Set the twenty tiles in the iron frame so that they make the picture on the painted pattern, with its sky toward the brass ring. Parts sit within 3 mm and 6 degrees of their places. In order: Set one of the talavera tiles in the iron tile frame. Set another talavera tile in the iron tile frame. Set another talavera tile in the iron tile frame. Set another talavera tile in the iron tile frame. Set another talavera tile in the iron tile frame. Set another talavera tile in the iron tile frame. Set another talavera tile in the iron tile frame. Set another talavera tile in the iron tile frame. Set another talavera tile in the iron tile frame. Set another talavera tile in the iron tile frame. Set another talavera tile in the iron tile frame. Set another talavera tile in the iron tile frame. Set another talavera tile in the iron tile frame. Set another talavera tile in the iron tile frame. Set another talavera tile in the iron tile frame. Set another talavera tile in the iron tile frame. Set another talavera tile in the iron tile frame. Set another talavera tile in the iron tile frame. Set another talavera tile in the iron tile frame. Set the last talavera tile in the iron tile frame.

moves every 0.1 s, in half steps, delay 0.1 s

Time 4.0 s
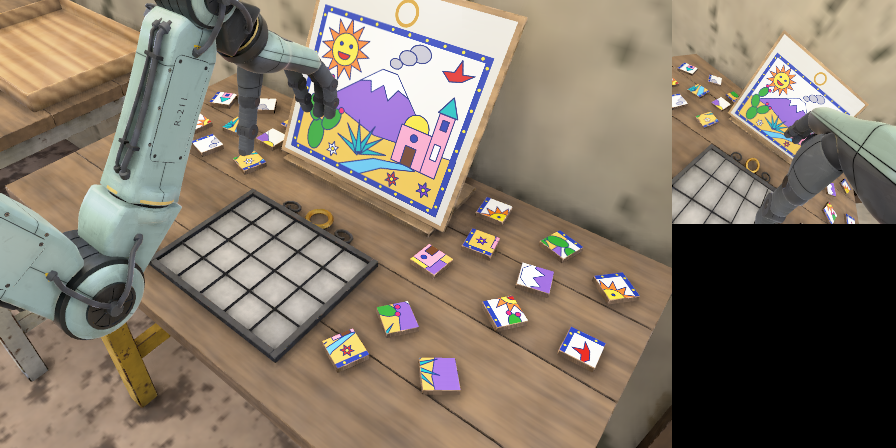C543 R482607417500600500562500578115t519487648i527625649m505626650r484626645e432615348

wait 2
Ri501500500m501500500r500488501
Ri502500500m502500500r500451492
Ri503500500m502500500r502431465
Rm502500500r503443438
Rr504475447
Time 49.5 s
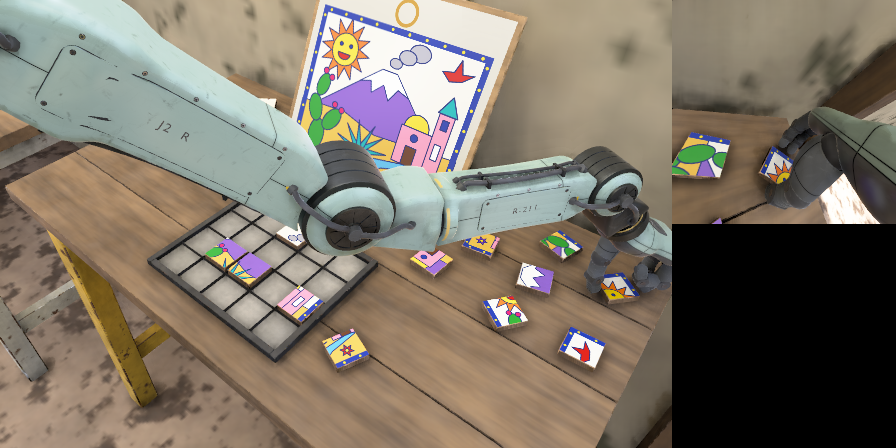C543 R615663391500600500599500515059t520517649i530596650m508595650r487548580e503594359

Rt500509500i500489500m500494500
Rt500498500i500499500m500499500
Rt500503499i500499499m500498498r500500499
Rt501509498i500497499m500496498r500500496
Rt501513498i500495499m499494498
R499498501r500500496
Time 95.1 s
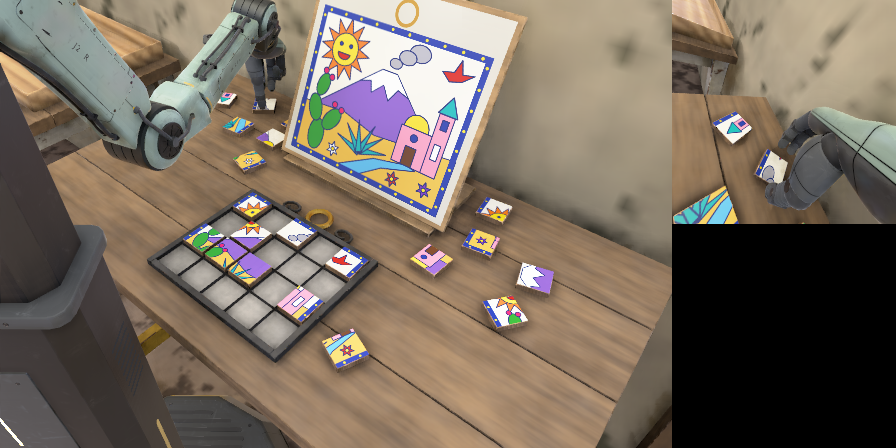C543 R460658532500600500504500600060t520516648i531595650m508596650r487548580e429616425

R500532502
R500524500
R500512498
hold
R500502500
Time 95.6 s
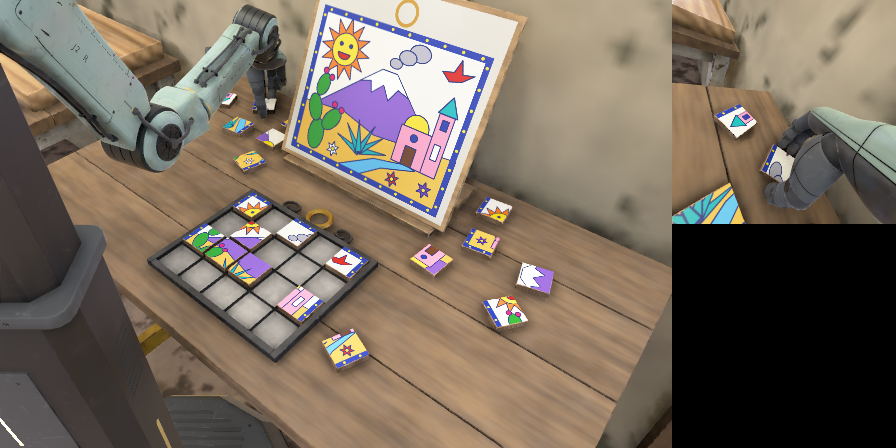C543 R460664532500600500504500600060t520516648i531595650m508596650r487548580e428616424

hold
Rt500502500i500498500m500498500
Rt500505500i500495500m500495500
Rt500509500i500492500m500492500
Rt500510500m500490500
Rt500499500i500495500m500499500
Rt500502500i500499500m500499500
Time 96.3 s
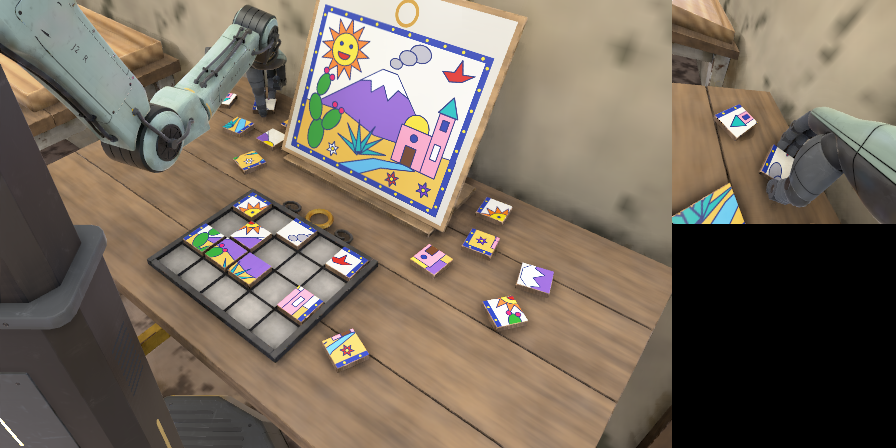C543 R460664532500600500504500600049t520522649i531590650m508590650r487548580e428616424

Rt500507499i499497499m500497499r500500497
Rt501513498i499496499m500495498r500500496
Rt501513498i499495499
Rt501513498i500494499m500494498r500500497
Ri500493499r500500497
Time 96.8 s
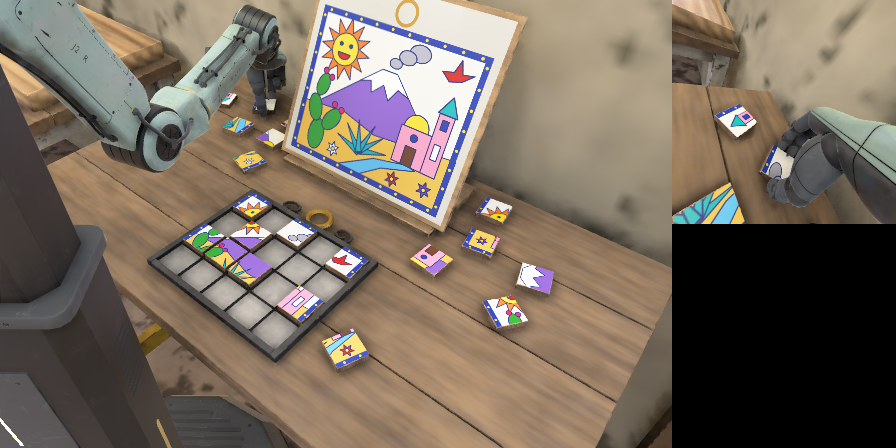C543 R460664532500600500504500600048t520522648i531589650m508589649r487548576e428616424

Rr500500497
Rr500501497
R500500500r500501497
R500488500
R498472496500502500500r500501497
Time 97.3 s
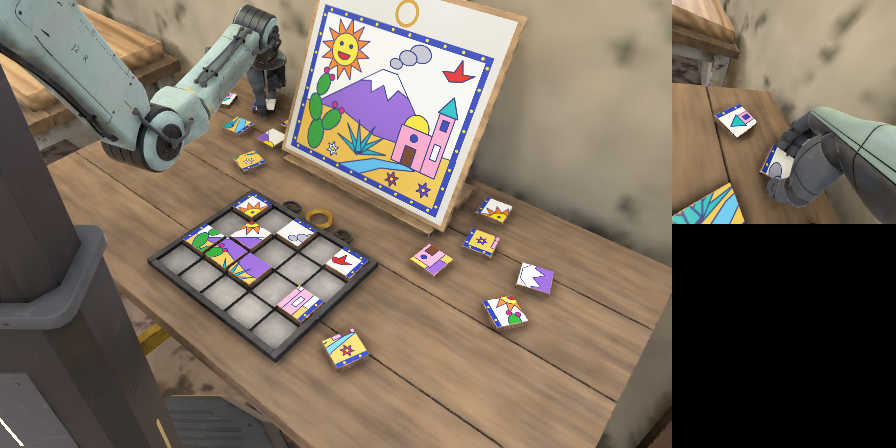C543 R460664532500600500504500600047t520522648i531589650m508589649r487549571e428616424

R495460488500508500500
R490458477500516500500
R483466457500526500500t501513498r500502499
R478476439500538500500
R474488422498548500500
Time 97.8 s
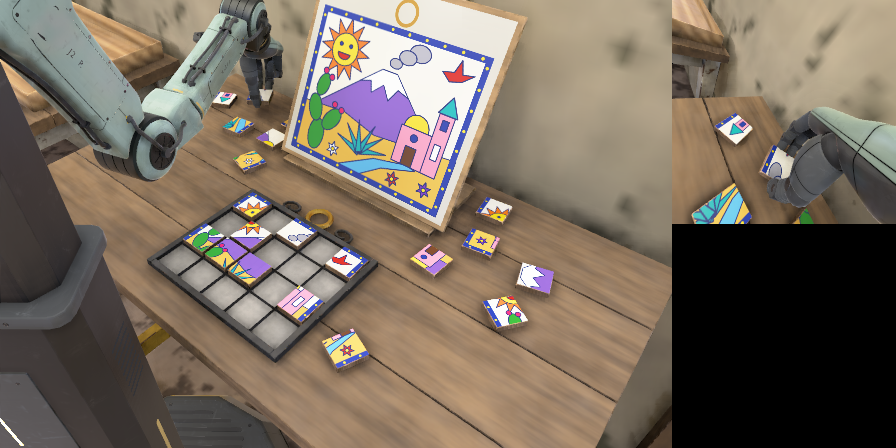C543 R458655527500600500516500599047t520522648i531589650m508589649r487551568e425619419

R473496406498556500500
R475500400498562500500
R479502399498562500500
R487502399498560500500
R493502398498560500500
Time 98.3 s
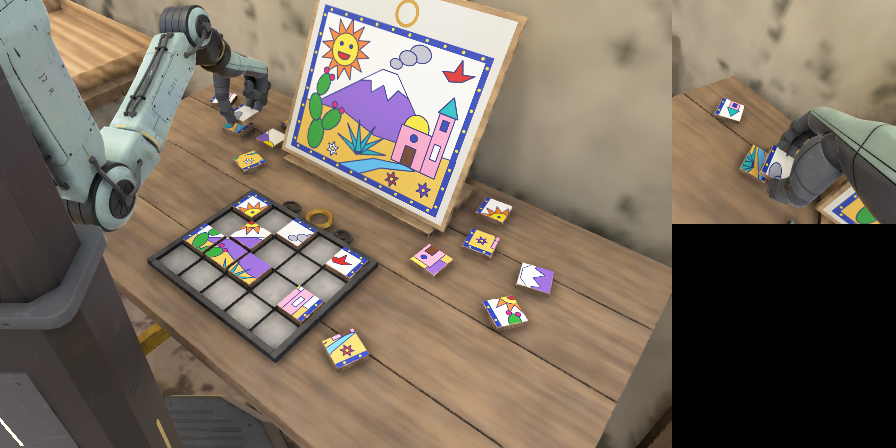C543 R452653502500600501564500577047t520522648i531589650m508589649r487552568e414625397

R499502396498562500500
R507502393496562500500
R515502395496560500500
R523500396496558500500
R531500398496556500500
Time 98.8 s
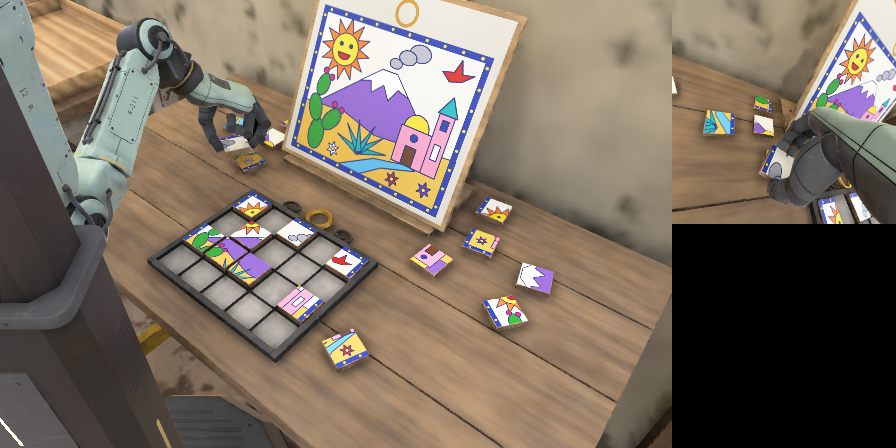C543 R452654473500600501596500529047t520522648i531589650m508589649r487552568e410625379

R537502401498552500500
R545502405496550500500
R554502406496548500500
R560500412496544498500
R564500415498542498500
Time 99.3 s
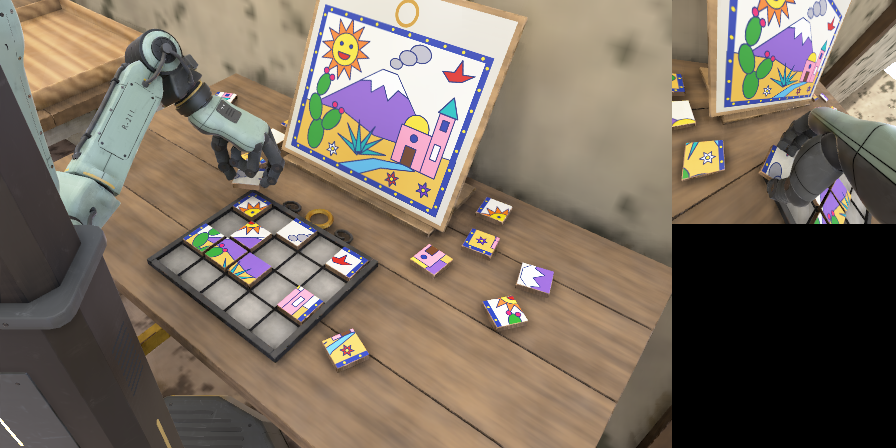C543 R463654446499600501598501480047t520522648i531589650m508589649r487552568e405624371

R570502419498540498500
R575502423498536498500
R577502428496532498500
R577502432496528498500
R568504443498524498500
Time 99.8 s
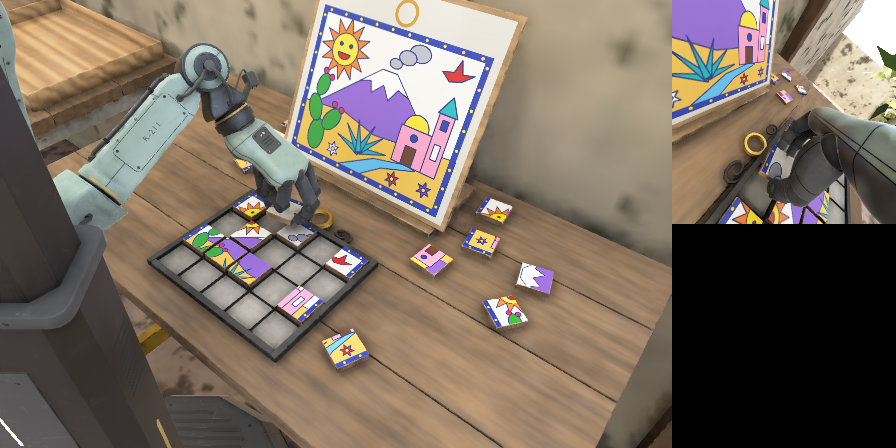C543 R483654424499600501585501447047t520522648i531589650m508589649r487552568e401624375

R555508454498518498500
R536512467498510498500
R519514481498504498500
R509514489
R503512492
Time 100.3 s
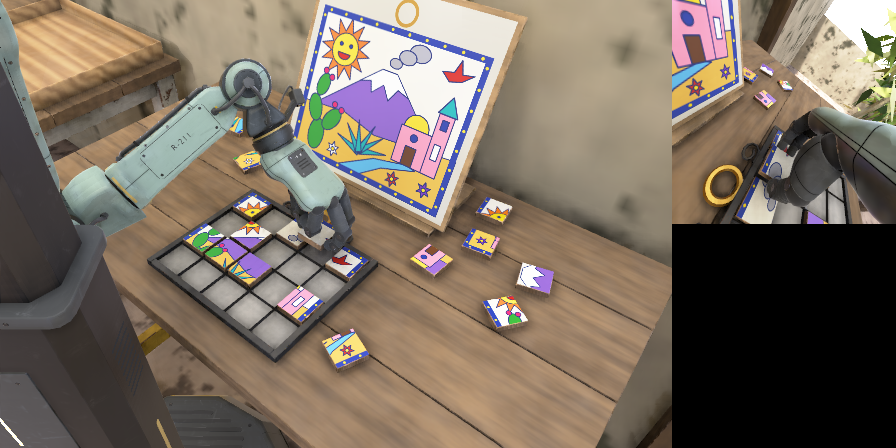C543 R495656413499600501576501436047t520522648i531589650m508589649r487552568e403625380

R502508496
hold
hold
hold
R498504500500502500500t501507500i499497500m500497500
R498508498t500501500i500499500m500499500
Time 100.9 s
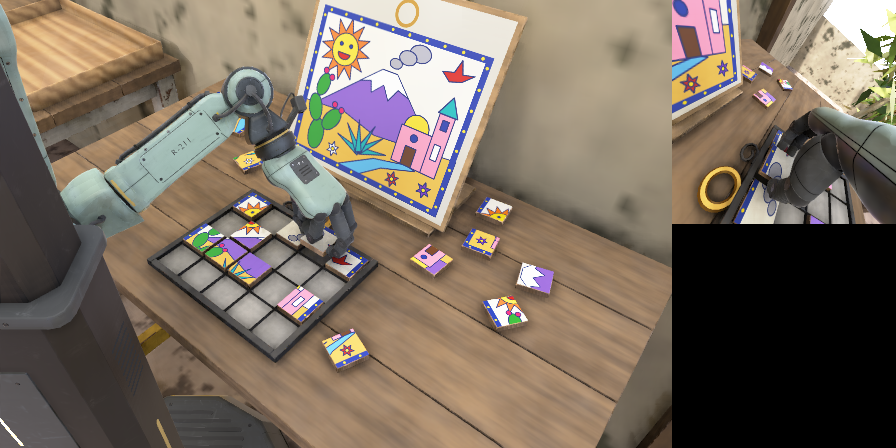C543 R496658412500600500576500436047t520522648i531589650m508589649r487552568e403625380

R500508498t500499500i500501500m500501500
R500506500
Rt500500499i500501500m500501500
R500498500t500499500i500501500m500501500
R500488500t500496500i500505500m500505500r500499503
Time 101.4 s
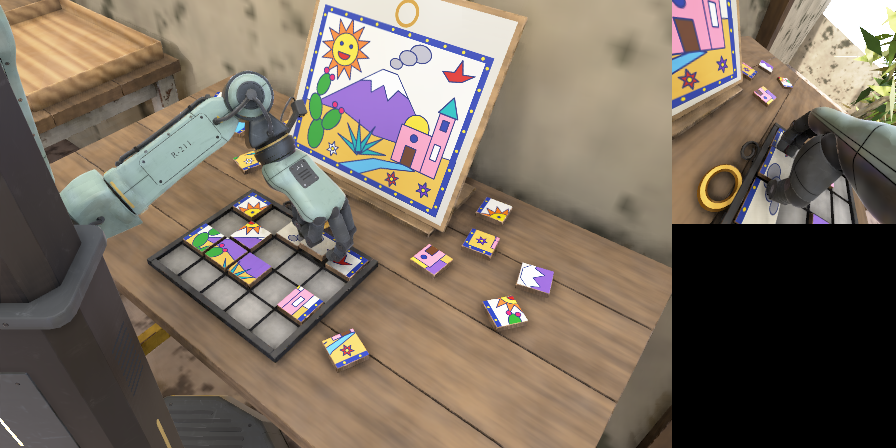C543 R496660412500600500576500435050t520521648i531590650m508590650r487552568e402625380

R498480502r500498506
R493478511r500499506
R485480521500498500500r500499506
R472484536500494500500r500499505
R460490553500490500500r500498505
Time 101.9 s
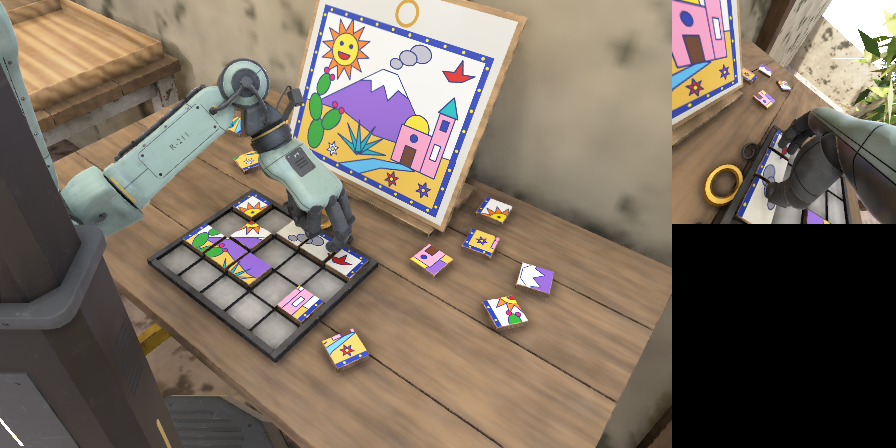C543 R494655414500600500576500435059t519517648i531595650m509595650r487550575e403625380

R451496568500484502500
R443498580500478502500
R442500586500470502500
R442502588500464502500
R444500590502458502500
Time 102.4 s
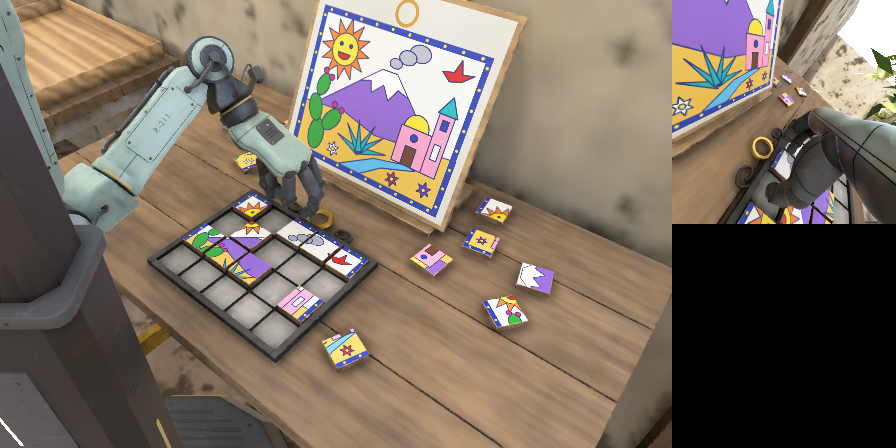C543 R480654433501600499587499450059t520517648i531595650m509595650r487548580e405625378

R446500590502454502500
R448500590502448504500
R452500590502442504500
R456500587502440502500
R458502583502440502500
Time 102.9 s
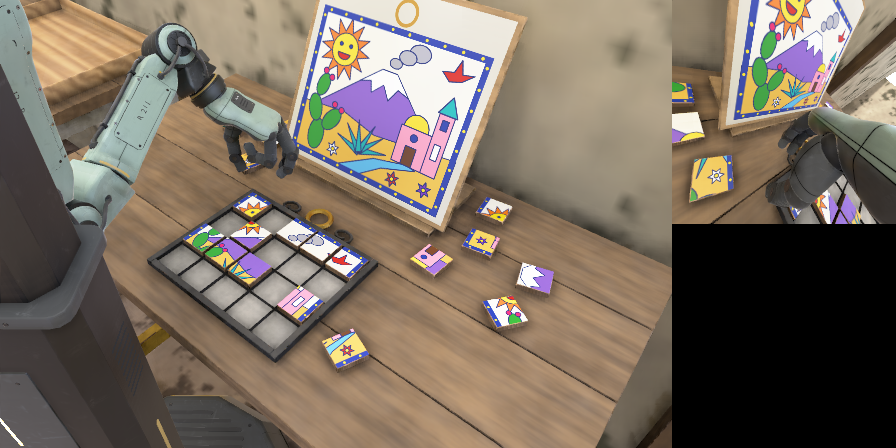C543 R466654458501600499600499494059t520517648i531595650m509595650r487548580e408625379

R461502577502440502500
R465500573502438502500
R469498568502438502500
R473498566502440502500
R474500564502440502500
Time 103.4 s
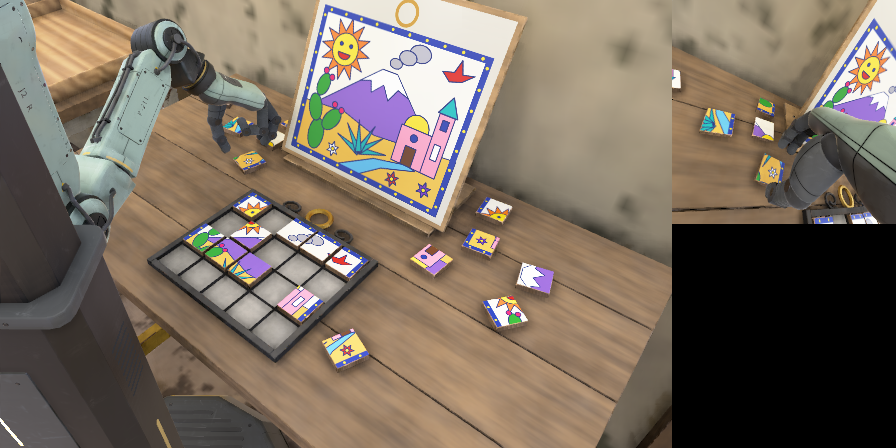C543 R455654479500600499587500549059t520517648i531595650m508595650r487548580e410625382

R476500562504440502500
R478500560504440502500
R478500558502438502500
R480498558502440500500
R482500555502440500500
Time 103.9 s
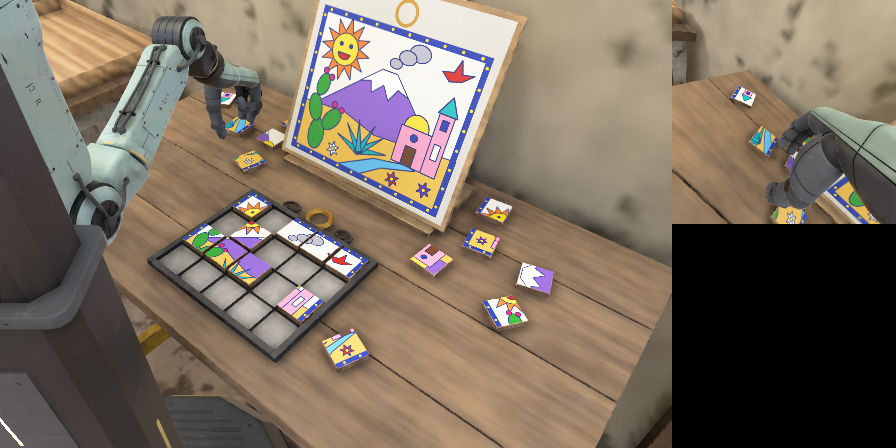C543 R448654495500600499546501589059t520517648i531595650m508595650r487548580e412625390

R484500553502440502500
R486498553502440502500
R486498551502440502500
R486500551502440502500
R487500549502440502500
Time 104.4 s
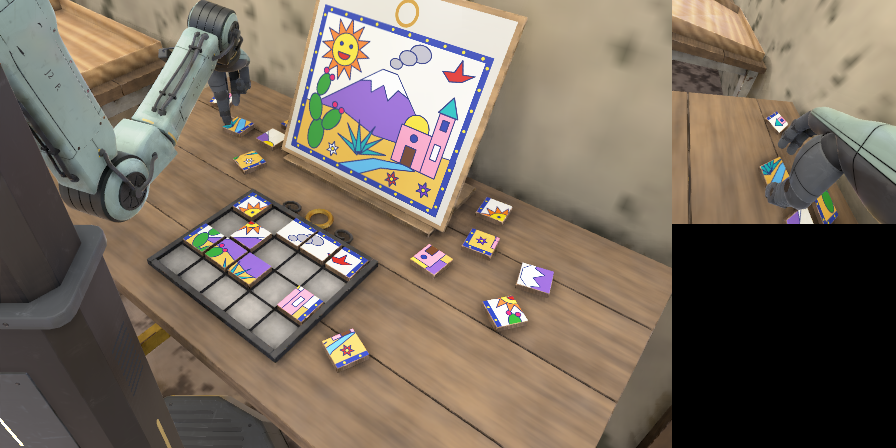C543 R443654510501600499491501600059t520517648i531595650m508595650r487548580e419623405

R487498549500440502500
R489498547500440502500
R489498547502440502500
R489498547502440502500
R489498545500440500500
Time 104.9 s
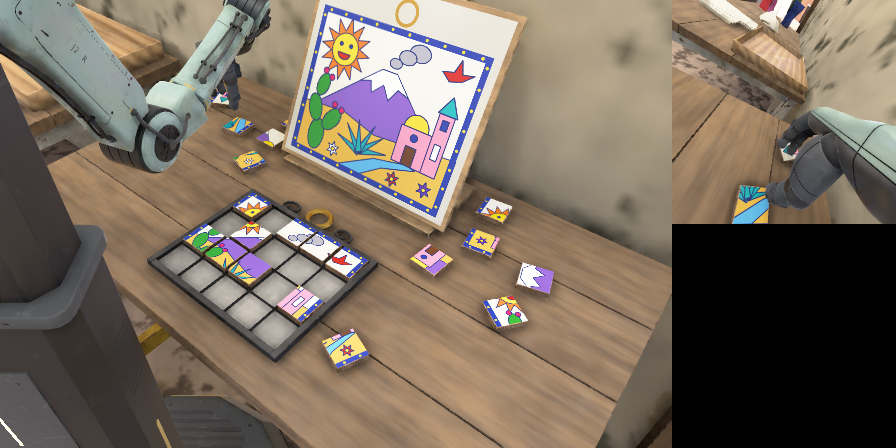C543 R439654523500600500438500578059t520517648i531595650m508595650r487548580e428615426

R489498543500444500500
R491500541500448502500
R490502535500454502500
R492506531502462500500
R492510523502476500500
